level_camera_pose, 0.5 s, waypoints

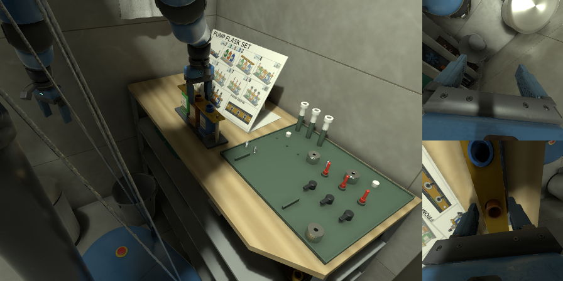R -32 453 838, 0 100 0, -88 0 -48, 56. L -579 546 842, 0 100 0, -92 0 40, 94. Base. Camera 1290, 2 61 79, 100 -2 0
R492613459500600500412500452056 L355637461500600500408500540094 B500500500

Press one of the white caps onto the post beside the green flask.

R494602457501600499414500448032
